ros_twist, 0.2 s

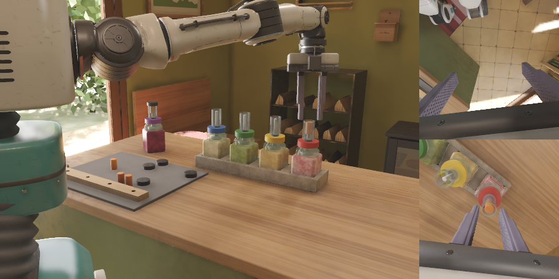R 236 -776 203, -13 6 -99, -42 -91 0, 39. L 316 197 289, 0 0 -100, 0 100 0, 128. Base. Camera -701 -144 439, 91 -33 -27, -34 -94 0

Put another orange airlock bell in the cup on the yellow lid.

right_twist: {linear: {x: 0.016, y: 0.055, z: 0.059}, angular: {x: 0.00, y: 0.00, z: 0.09}}
right_gripper: {position: 0.039}
left_twist: {linear: {x: 0.000, y: 0.000, z: 0.000}, angular: {x: 0.00, y: 0.00, z: 0.00}}
left_gripper: {position: 0.128}
cmd_vel: {linear: {x: 0.000, y: 0.000}, angular: {z: 0.00}}
